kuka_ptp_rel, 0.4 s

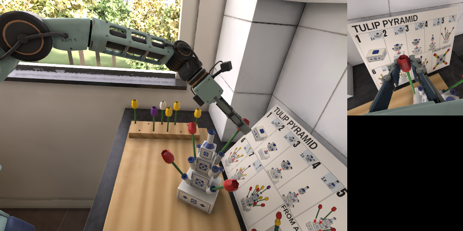R joints -8 47 -5 57 -48 46 -126, 829 -83 1162, 60 -53 -60, -48 -84 26, 26. Torso joints 389. Base. Camera 447 -464 1468, 33 80 -51, 94 -34 8

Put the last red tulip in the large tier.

PTP_REL {A1 2.50, A2 5.59, A3 0.84, A4 -9.40, A5 2.00, A6 5.30, A7 -4.29}
GRIP(18.3)
